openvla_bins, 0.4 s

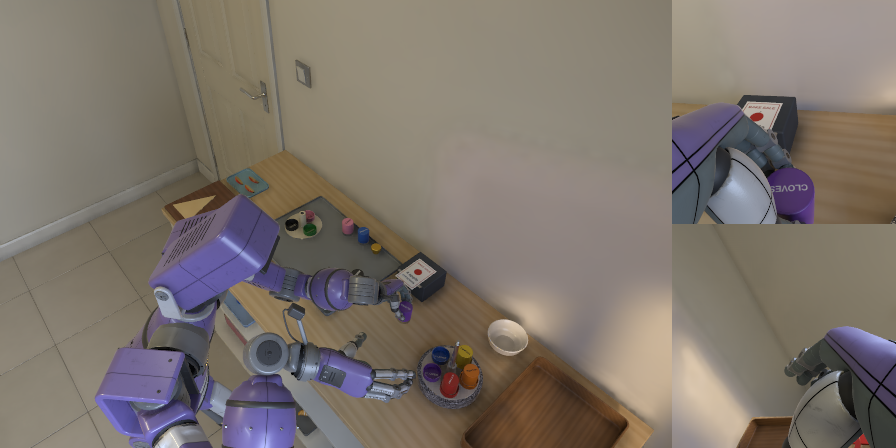R 88 242 910, 67 -6 74, 67 48 -57, 96, tips 15 -12 123, 21 106 124, 4 106 125, -13 107 122. L 198 245 1445, 43 74 51, -35 66 -67, 36, tips 15 -18 124, 24 -68 126, 6 -69 125, -10 -43 55. Base. Camera 1324, -2 -72 -69

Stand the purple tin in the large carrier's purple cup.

128 128 128 128 128 128 255 128 128 128 128 128 128 128 128 128 128 128 128 154 174 78 129 143 145 56 128 129 128 128 127 128 128 128 128 128 128 128 128 128 128
